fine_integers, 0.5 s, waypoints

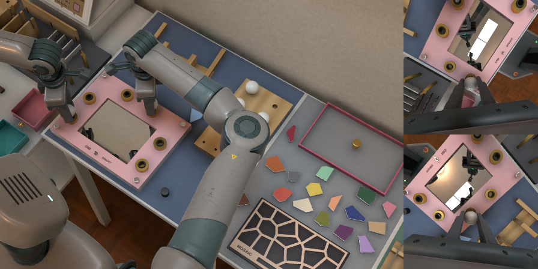R 584 135 849, -1 0 -100, 84 54 0, 36. L 450 319 848, 0 0 -100, -82 -58 0, 36. Base. Camera -43 -431 2226, 40 25 -88, 51 -86 -2
58434,13535,84861,-15110,-27467,-27,3640,44971,31901,84815,-27901,14407,-22,3639,0,0,0

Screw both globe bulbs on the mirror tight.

58381,13469,84841,-27991,-14175,-66,3243,45039,31981,84789,-17175,26303,-147,3246,-12,-6,-4
